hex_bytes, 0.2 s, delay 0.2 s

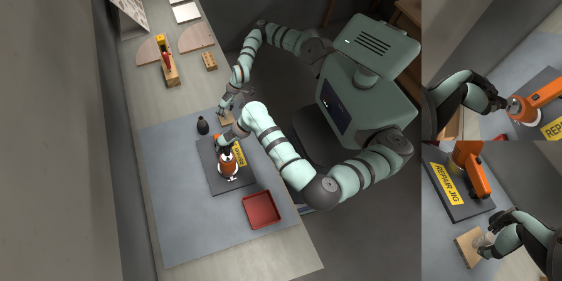R -14 988 674, 1 100 0, -80 0 -60, 38, tips 13 13 104, 17 64 105, 4 64 105. L -17 824 405, 0 100 0, 93 -1 37, 15, tips 11 -25 104, 18 -50 104, 4 -55 106. Base. Camera 1894, -8 88 47, 100 9 0

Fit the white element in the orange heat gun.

8057FB84D800800800B1380181D8008007D88008007D8801800800800800800800FFD8008008008007F2803800800800800800800
